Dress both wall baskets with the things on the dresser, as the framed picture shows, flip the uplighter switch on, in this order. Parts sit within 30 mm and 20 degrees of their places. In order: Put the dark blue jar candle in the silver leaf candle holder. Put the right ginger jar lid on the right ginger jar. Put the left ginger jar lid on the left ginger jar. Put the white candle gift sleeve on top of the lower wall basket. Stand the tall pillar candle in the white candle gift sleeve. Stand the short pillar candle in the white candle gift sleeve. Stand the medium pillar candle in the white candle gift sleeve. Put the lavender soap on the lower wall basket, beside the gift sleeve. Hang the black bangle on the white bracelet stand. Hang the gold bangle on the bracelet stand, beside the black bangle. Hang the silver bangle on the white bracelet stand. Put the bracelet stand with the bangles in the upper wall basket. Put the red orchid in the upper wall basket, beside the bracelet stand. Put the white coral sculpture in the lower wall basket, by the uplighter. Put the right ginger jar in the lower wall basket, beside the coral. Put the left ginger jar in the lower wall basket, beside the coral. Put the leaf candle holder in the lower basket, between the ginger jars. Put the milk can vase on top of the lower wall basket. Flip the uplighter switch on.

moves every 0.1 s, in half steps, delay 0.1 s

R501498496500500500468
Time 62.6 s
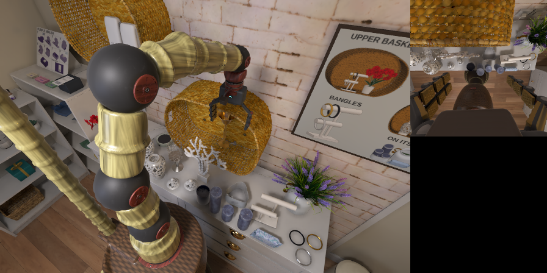C544 R527631405500600500588500453132e467536322

R497510497500498500500
R491530495500496500500
R483556493500492500500
R477580494502488501500
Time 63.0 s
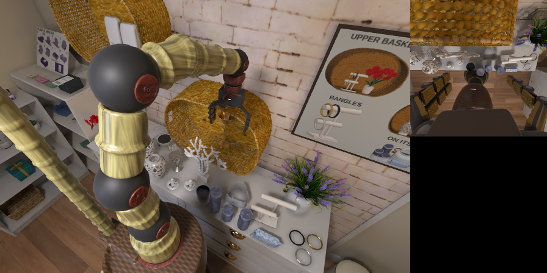C544 R525636405500600499589500455130e467536322

R473594493502486501500
R471600492500486500500
R473602493500486500500
R471604492502486501500
